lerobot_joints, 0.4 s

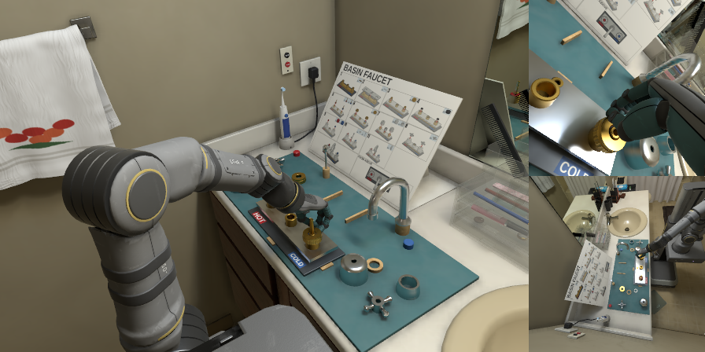R joints 100 -4 44 128 -41 30 72, 232 -353 74, 1 -1 -100, -9 -100 1, 0, tips 20 49 95, 19 52 105, 8 57 105. Torso joints 450. Base. Camera -302 -14 630, 77 -35 -54, -47 -87 -11
{"j1.pos": 100.5, "j2.pos": -3.8, "j3.pos": 44.0, "j4.pos": 128.2, "j5.pos": -41.5, "j6.pos": 30.5, "j7.pos": 71.6, "grip.pos": 0, "thumb_x.pos": 20.2, "thumb_y.pos": 48.8, "thumb_z.pos": 94.9, "index_x.pos": 19.5, "index_y.pos": 52.4, "index_z.pos": 104.7, "middle_x.pos": 7.7, "middle_y.pos": 56.7, "middle_z.pos": 105.3, "t1.pos": 450.2, "forward.pos": 0.0, "left.pos": 0.0, "turn_left.pos": 0.0}

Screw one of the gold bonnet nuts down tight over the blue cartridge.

{"j1.pos": 100.3, "j2.pos": -3.1, "j3.pos": 44.1, "j4.pos": 127.4, "j5.pos": -41.7, "j6.pos": 31.8, "j7.pos": 71.7, "grip.pos": 2, "thumb_x.pos": 13.2, "thumb_y.pos": 34.0, "thumb_z.pos": 102.7, "index_x.pos": 19.6, "index_y.pos": 47.0, "index_z.pos": 103.4, "middle_x.pos": 5.2, "middle_y.pos": 49.3, "middle_z.pos": 103.1, "t1.pos": 450.2, "forward.pos": 0.0, "left.pos": 0.2, "turn_left.pos": 0.0}
